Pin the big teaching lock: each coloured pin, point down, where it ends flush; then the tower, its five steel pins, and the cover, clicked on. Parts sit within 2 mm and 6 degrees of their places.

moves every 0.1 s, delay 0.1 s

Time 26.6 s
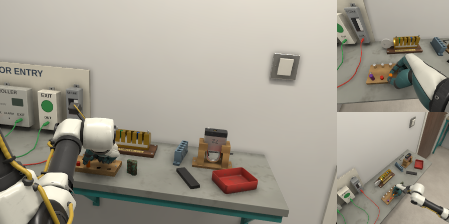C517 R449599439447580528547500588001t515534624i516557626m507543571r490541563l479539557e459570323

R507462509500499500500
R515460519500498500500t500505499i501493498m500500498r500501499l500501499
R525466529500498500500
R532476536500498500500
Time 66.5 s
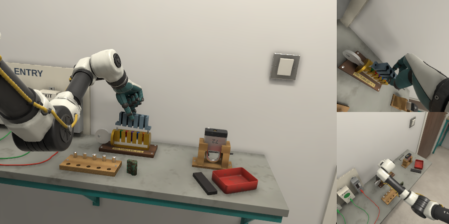C517 R476576480537593495513500599008t515532624i515565625m507545563r490542557l478541552e440554385

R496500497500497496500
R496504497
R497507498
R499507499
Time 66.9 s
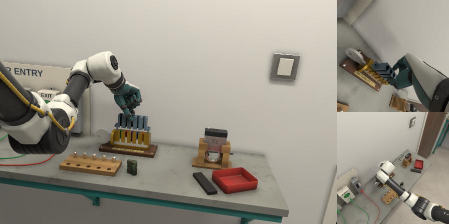C517 R475577479540591496510500599008t515532624i515565625m507545563r490542557l478541552e439556384

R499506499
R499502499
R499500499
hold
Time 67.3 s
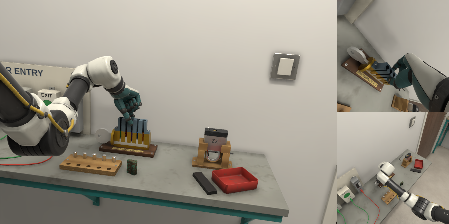C517 R475580479540591496510500599008t515532624i515565625m507545563r490542557l478541552e439556383

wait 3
Rt500503499i501496499
Rt500501500i500500501
R499496499t500498500i500502500
R499494499t500496500i500504500
R499489499t500492500i500506500m500500502r500499502l500500502
